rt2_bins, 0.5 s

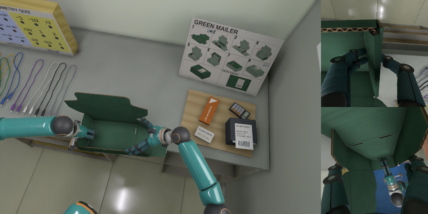R 497 -82 913, 1 79 -61, -99 9 10, 126, tips 0 -81 142, 12 82 142, -12 79 144. L 461 157 868, 18 2 -98, -6 100 0, 23, tips 0 16 144, 12 -26 146, -12 -23 146. Base. Camera 229 -231 1855, 41 7 -91, 23 -97 3

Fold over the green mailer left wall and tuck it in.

0 128 128 128 128 128 128 0 128 128 128 128 128 128 128 128 128 128 128 125 128 128 128 251 128 125 128 128 131 127 128 131 127 128 128 128
